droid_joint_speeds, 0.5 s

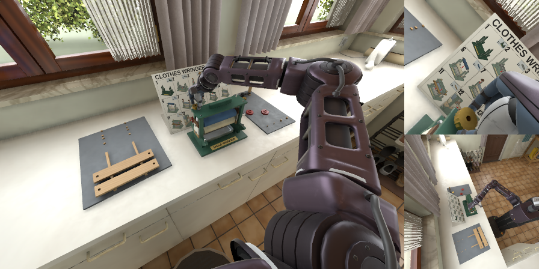R joints 112 56 -114 95 81 -52 36, 577 -253 208, -1 0 -100, 99 13 -1, 11, tips 11 22 104, 13 55 105, 6 36 58, -8 34 52, -17 33 47. Torso joints 770. Base. Head -28 46. Camera 122 -42 558, 61 -32 -72, -47 -88 0

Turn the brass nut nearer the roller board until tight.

[0.20, -0.67, -0.47, -0.24, 0.06, -0.88, 2.14, 1.00, 0.000, 0.000, 0.000, -0.001, 0.002, 0.001, 0.000, 0.000, -0.006, 0.000, 0.000, -0.005, -0.001, 0.000, -0.004, 0.002, 0.000, 0.000, 0.000, 0.00, 0.00]
